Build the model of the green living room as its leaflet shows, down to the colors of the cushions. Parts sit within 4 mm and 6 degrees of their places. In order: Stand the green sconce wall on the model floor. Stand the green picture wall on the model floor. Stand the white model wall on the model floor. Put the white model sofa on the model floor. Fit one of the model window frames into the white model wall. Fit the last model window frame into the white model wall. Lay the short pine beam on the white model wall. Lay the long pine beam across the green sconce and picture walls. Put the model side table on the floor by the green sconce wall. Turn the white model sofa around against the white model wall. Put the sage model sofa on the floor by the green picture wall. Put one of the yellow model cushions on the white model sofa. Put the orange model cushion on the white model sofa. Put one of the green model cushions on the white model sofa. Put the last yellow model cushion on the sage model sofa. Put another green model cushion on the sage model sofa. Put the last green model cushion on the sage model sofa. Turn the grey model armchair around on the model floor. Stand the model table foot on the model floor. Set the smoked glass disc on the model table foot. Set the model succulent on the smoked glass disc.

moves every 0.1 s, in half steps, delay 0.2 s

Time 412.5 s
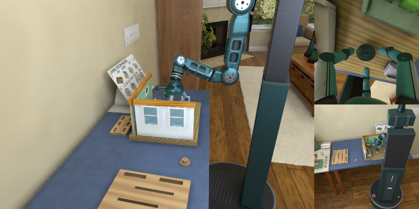C526 R516635513498600501541500591068t500457652i537521652m464521652e587596520

R500500500
R500498503500502500500t500502500i498499500m502499500
R499494512497510500500t500508500i493496500m507496500
R499488524494518501500t500512500i490494500m510494500
R498486552496526502500t500512500i490494500m510494500
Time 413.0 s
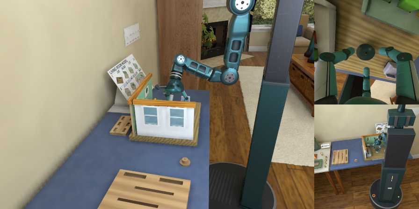C526 R516634514498600500544501590064t500460652i535520652m466520652e587596521

R495486578498532503500
R493486599498536503500t500504499i495497499m505497499
R492486613498536503500t500501500i499500500m501499500
R494492618499534502500t500501500i499500500m501499500
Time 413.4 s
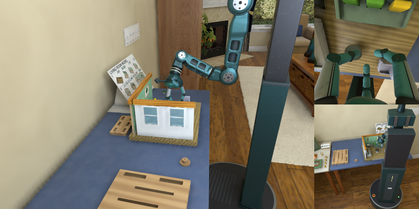C526 R515631527496600497561504579042t500471652i526515652m475515652e587596521

R496498612500530503500t500505499i494496498m507496498
R494504608502528501500t500501500i499500500m501499500
R494510608502528501500t500501500i499499500m502499500
R492516611503528500500t500505498i494496498m506496497
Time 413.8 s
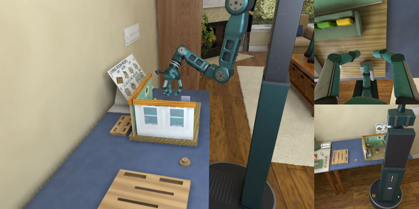C526 R514630552493600496579508561034t500474652i522513651m479512651e583595526

R487522614503528500500t500499500i500500501m500500501
R481526618502528497500t500503499i496498499m504497499
R480528619502526497500t500497502i503502502m496503502
R479528618504526495500
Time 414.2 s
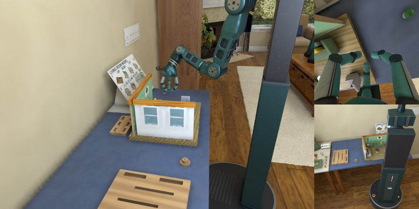C526 R511635580494600498591506541029t500476651i520511651m481511651e574592540

R478528615504528495500
R481528602504526495500
R485528584502524497500
R488526557501520496500
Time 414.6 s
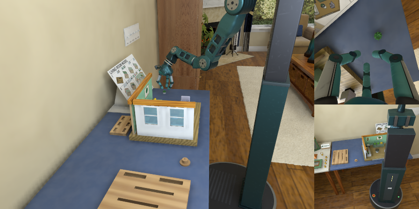C526 R507640602497600500597503524034t500474653i522513652m478512652e567586552

R494522531501516496500
R496514512501510498500
hold
hold
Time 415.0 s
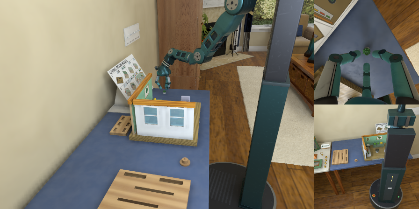C526 R506646613500600500600500510034t500474653i522513652m478513652e561579562

hold
R500512500
R498524499
R498528499
